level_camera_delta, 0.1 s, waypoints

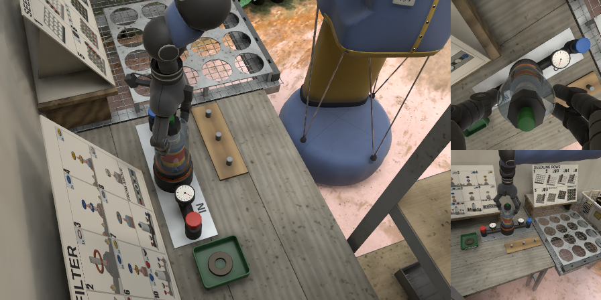R -68 778 579, 0 100 0, 25 0 97, 75, tips 0 -50 177, 15 48 178, -15 47 178. Base. Camera 981, 6 82 56, 100 -7 0

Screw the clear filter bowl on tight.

R500500501500525500486t500517498i500489499m500489499 B500500500
